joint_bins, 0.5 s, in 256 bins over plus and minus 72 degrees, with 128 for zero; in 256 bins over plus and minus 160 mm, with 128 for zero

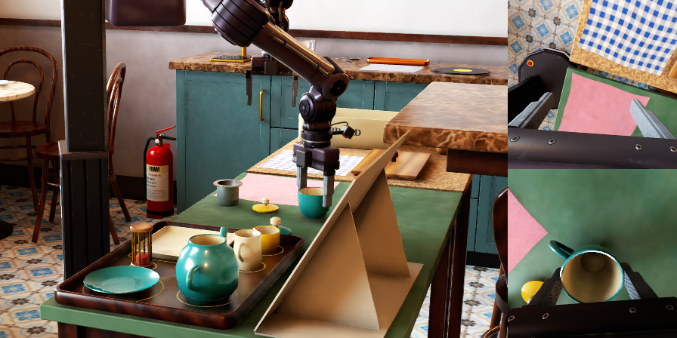R joints 33 60 -66 90 -60 -25 86, 385 -328 51, 0 1 -100, 37 -93 -1, 78. L joints 92 30 -115 109 -67 -6 56, 402 105 203, 0 0 -100, 93 -37 0, 110. Torso joints 899. Base. Camera -216 -2091 557, 24 94 -23, 97 -25 1

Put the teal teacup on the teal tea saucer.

120 158 129 154 135 136 109 158 128 128 128 128 128 128 128 255 128 128 128 128
